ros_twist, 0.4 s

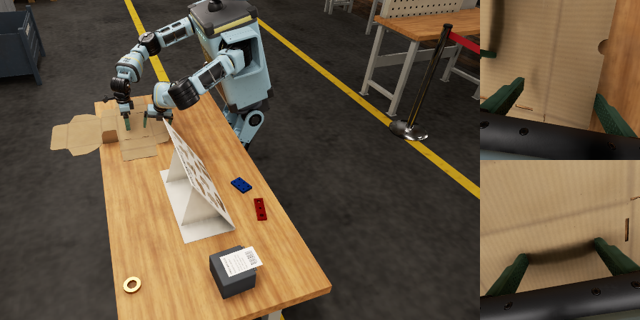R 534 -4 815, 1 0 -100, 0 -100 0, 103. L 397 94 830, 20 -26 -94, -97 6 -22, 106. Base. Camera 532 1650 1810, -28 -74 -62, -94 33 3

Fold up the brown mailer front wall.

right_twist: {linear: {x: 0.000, y: 0.000, z: 0.000}, angular: {x: 0.00, y: 0.00, z: 0.00}}
right_gripper: {position: 0.104}
left_twist: {linear: {x: 0.010, y: 0.002, z: 0.055}, angular: {x: -0.02, y: -0.23, z: 0.07}}
left_gripper: {position: 0.104}
cmd_vel: {linear: {x: 0.000, y: 0.000}, angular: {z: 0.000}}
